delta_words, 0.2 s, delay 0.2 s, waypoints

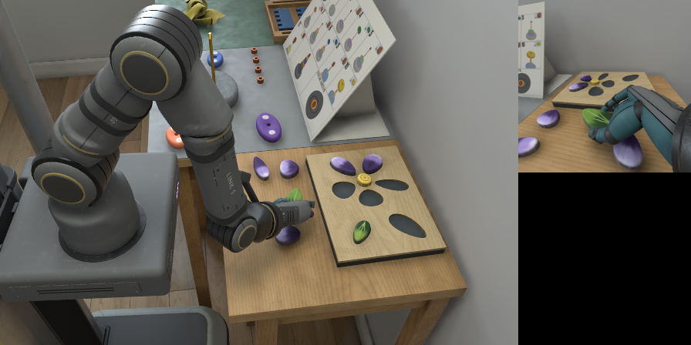R 66 730 595, 2 67 74, 100 1 -4, 21, tips 12 16 104, 13 61 105, 6 37 55. Base. Camera 778, 0 73 68, 100 0 0

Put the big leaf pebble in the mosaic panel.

R right 46 up 9 cw 20 close 15t501512498i502488497m500501498 B500501500
